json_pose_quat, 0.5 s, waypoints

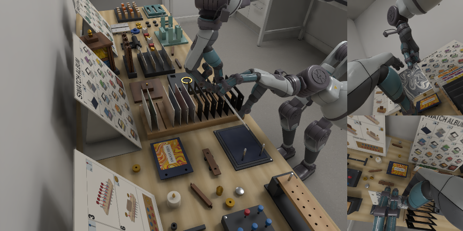R 865 111 224, -43 38 -82, 76 -34 -56, 0, tips 21 50 152, 25 67 154, 9 56 78. L 838 161 187, 81 -13 -57, -57 7 -82, 119, tips 21 19 149, 30 -135 151, 6 -135 152. Base. Camera 1245 590 650, -33 -66 -67, -89 45 -1
{"right": {"position": [0.865, 0.111, 0.224], "rotation": [0.287, -0.814, -0.497, 0.090], "gripper": 0.000, "thumb": [0.021, 0.050, 0.152], "index": [0.025, 0.067, 0.154], "middle": [0.009, 0.056, 0.078]}, "left": {"position": [0.838, 0.161, 0.187], "rotation": [0.298, -0.583, 0.669, -0.353], "gripper": 0.119, "thumb": [0.021, 0.019, 0.149], "index": [0.030, -0.135, 0.151], "middle": [0.006, -0.135, 0.152]}, "base": [0.000, 0.000, 0.000]}

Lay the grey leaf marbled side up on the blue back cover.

{"right": {"position": [0.866, 0.111, 0.224], "gripper": 0.001, "thumb": [0.024, 0.066, 0.147], "index": [0.028, 0.051, 0.148]}, "left": {"position": [0.843, 0.160, 0.184], "rotation": [0.301, -0.587, 0.665, -0.351], "gripper": 0.105, "thumb": [0.021, 0.008, 0.153], "index": [0.030, -0.119, 0.155], "middle": [0.006, -0.119, 0.154]}}
